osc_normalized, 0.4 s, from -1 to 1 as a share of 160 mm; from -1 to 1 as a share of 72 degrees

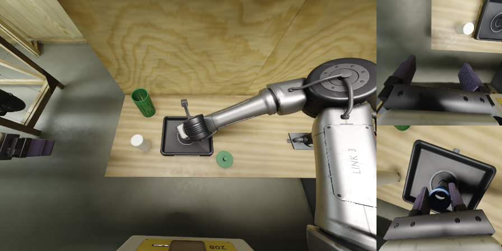R 447 19 179, 38 24 -90, 50 -86 -2, 41. L 291 407 407, 23 -4 -97, -9 -100 2, 94. Base. Head 2 66. Camera 220 1 714, 41 1 -91, 3 -100 0

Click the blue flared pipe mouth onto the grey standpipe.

[0.016, -0.002, 0.001, 0.000, 0.000, 0.000, 0.39, 0.000, 0.000, 0.000, 0.000, 0.000, 0.000, -1.00, 0.000, 0.000, 0.000, 0.000, 0.000]
